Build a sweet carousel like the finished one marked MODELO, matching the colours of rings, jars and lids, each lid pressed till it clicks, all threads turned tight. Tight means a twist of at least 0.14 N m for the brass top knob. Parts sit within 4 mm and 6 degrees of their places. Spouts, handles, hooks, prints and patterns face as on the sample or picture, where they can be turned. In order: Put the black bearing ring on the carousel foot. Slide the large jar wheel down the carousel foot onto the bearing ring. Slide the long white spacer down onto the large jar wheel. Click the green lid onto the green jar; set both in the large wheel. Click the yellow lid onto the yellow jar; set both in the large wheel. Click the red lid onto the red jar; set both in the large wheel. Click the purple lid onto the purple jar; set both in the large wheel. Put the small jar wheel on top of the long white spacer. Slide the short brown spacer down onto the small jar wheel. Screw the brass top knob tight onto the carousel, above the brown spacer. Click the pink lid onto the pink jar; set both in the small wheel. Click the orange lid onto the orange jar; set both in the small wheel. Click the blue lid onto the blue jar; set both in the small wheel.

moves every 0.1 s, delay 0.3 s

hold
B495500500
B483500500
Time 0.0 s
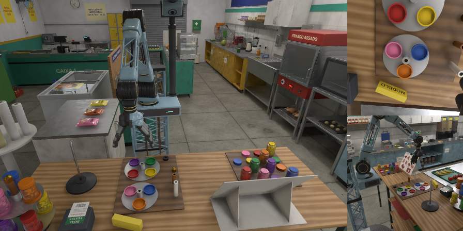C526 R449642466500600500599500513152t500408676i530590678m500590678r470590678e448507562

B472500500
B469500500
B479500500
hold
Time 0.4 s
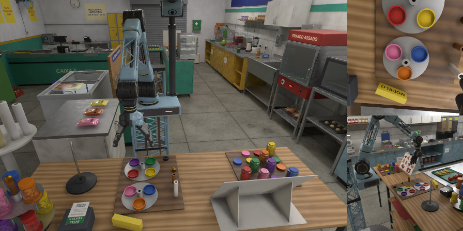C526 R449642472500600500599500513152t500408676i530590678m500590678r470590678e447507567

hold
hold
hold
hold
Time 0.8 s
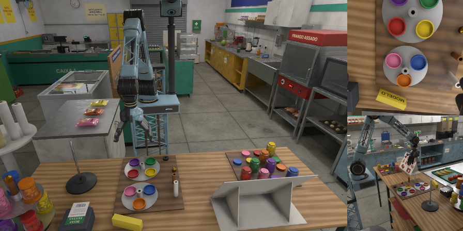C526 R448642477500600500599500513152t500408676i530590678m500590678r470590678e446507573

hold
hold
hold
hold
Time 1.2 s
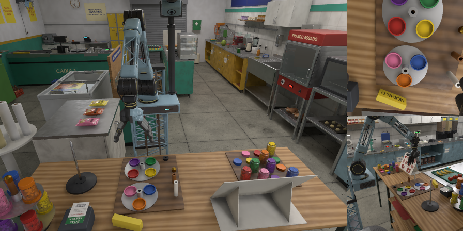C526 R448642477500600500599500513152t500408676i530590678m500590678r470590678e446507573

Ri500507497r500507497
Ri500517491r500517491
Ri500523487r500523487
Ri500523486r500523486
Ri500516489r500516489
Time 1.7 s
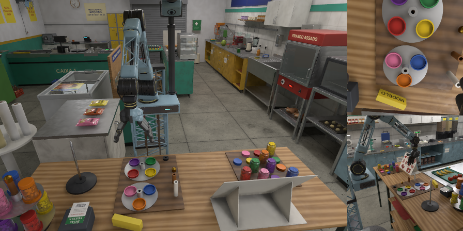C526 R448642477500600500599500513152t500408676i530593677m500590678r470593677e446507573

Ri500512491r500512491
Ri500508493r500508493
hold
R501501501t500502500m500498500
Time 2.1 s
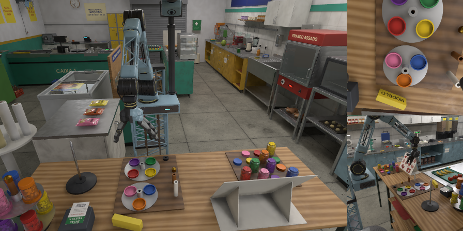C526 R448642477500600500599500513152t500407676i530618662m500590678r470618662e446507573

R504506507t500506500m500495500
R510512515t500509500m500492500
R518521526500502500500t500510500m500490500
R525529535500505500500t500510499m500489499
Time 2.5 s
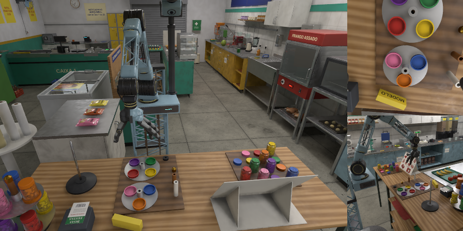C526 R448642477500600500599500513152t500408676i530624657m500589678r470624657e446507573

R530536544500513500500t500509499m500489499
R532540548500520500500t500507500m500490500
R533542550500524500500t500506500m500490500
R534543550500526500500t500506500m500489500
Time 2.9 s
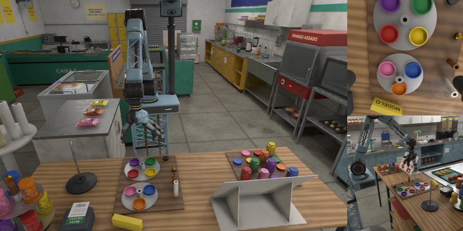C526 R454650486500600500600500510136t500419676i530624657m500578679r470624657e449506575

R534542550501526499500t500507500m500488500
R533541549501524499500t500508500m500488500
R530537545500516500500t500508500m500488500
R526532540500509500500t500509500m500488500
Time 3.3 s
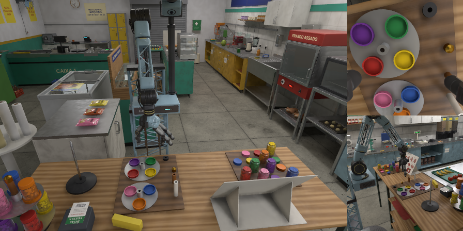C526 R470669508499600499597500474112t500428676i530624657m500563678r470624657e458506574

R519523529t500509500m500488500
R511514518t500509500m500488500
R505506509t500509500m500489500
R502502503t500510500m500495500
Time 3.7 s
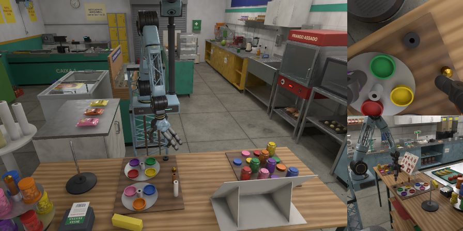C526 R480682524499600500589501455093t500435676i530624657m500551678r470624657e466508571

Rt500510500m500496500
Rt500510500
Rt500510500
Rt500511500
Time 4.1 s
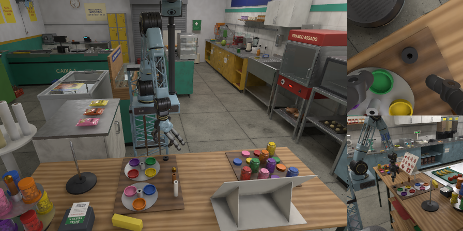C526 R484686529500600500589500454070t500446676i530624657m500539678r470624657e469510569

Rt500504499i500499501m500493499r500499501
R501503500i500500501m500499500r500500501
R502510500t500502500
R504520500t500503500
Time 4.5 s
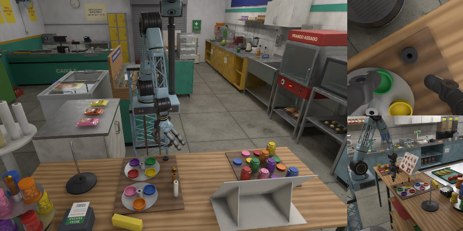C526 R484686529500600500589500454058t500456676i530624657m500537678r470624657e469510569

R506530499m500502500
R506537499
R504541499500500500500
R502537500
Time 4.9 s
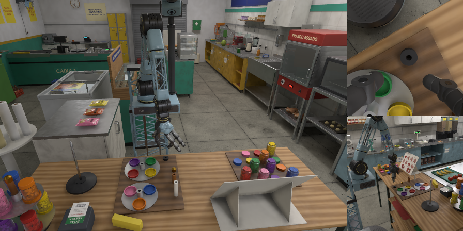C526 R484690529500600500589500454054t500459676i530625657m500536678r470625657e470512565

R501529500
R501519501
R500511501
R500506500
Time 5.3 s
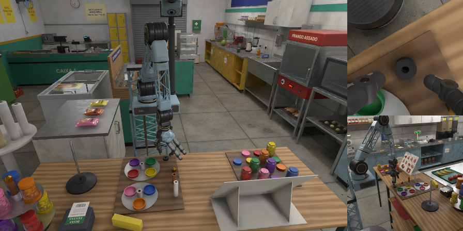C526 R486706529500600501589501454053t500460676i530624657m500537678r470624657e478523550

hold
hold
hold
hold
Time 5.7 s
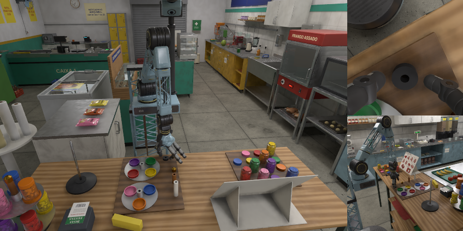C526 R486711529500600500589500455053t500460676i530624657m500537678r470624657e480528545

R499501500
R500502500
R500503500
R500503501
hold
R500502500
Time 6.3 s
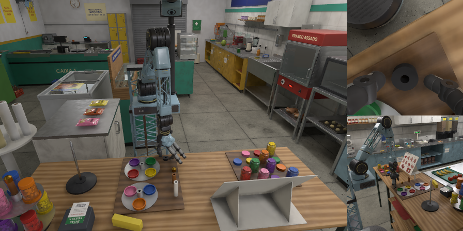C526 R486712529500600500589500455053t500460676i530624657m500537678r470624657e481528544

R500502500
R500503500
R500502500
R500500500
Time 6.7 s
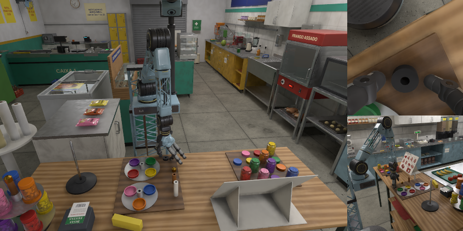C526 R486713529500600500589500455053t500460676i530624657m500537678r470624657e481529543

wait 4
Rm500500501
Rt500502500m500499501
R499499499t500505500m500496500
R499499498m500495500
Rt500505500m500494500
Rt500505500m500495500
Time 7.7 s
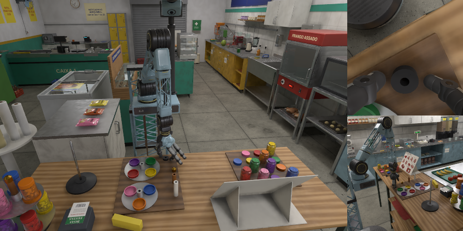C526 R486713529500600500589500455053t500460676i530624657m500537678r470624657e481529543

Rt500505500m500495500
Rt500505500m500495500
Rt500505500m500495500
Rt500505500m500495500
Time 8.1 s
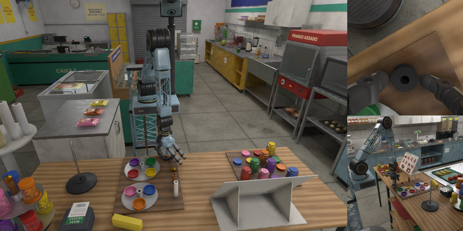C526 R486713528500600500589500455040t500466676i530624657m500530678r470624657e481529543

Rt500502500m500496499
Rt500505498i500497502m500491497r500497502
Rt500508497i500493506m500485495r500493506
R500499500t500509497i500493506m500485495r500493506
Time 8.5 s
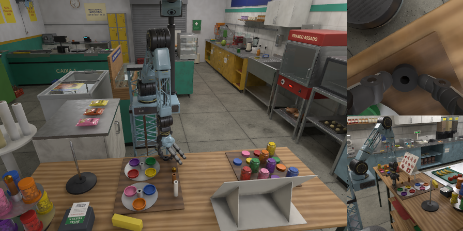C526 R486713528500600500589500455034t500470676i530624657m500527679r470624657e481529543

R500491500t500510497i500492506m500485495r500492506
R498481500i500492506r500492506
R492469497i500492506r500492506
R483462493500501500500i500492505r500492505
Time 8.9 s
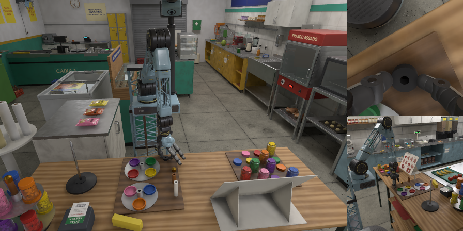C526 R486713528500600500589500455032t500470676i530618662m500526678r470618662e481529543

R468457486501505500500i500492505r500492505
R454456481501509500500
R445457477500515500500i500493504r500493504
R442460476500519500500
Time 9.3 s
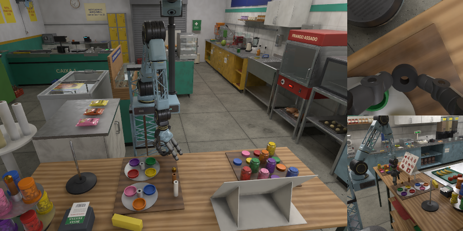C526 R480698526500600500588500452032t500471676i530607670m500526678r470607670e470517556

R441463475501522500500
R440465474501524500500i500496502r500496502
R439466474500525501500
R439466474500525501500
